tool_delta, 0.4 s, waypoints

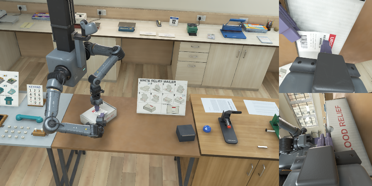R -239 1346 1507, 6 4 100, 6 100 -5, 7. L -291 1350 1579, 0 100 0, -78 0 63, 0. Base. Camera 1442, 2 59 80, 100 -4 0

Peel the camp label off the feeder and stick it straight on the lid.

R523504482500500500502 L499500506500500500500
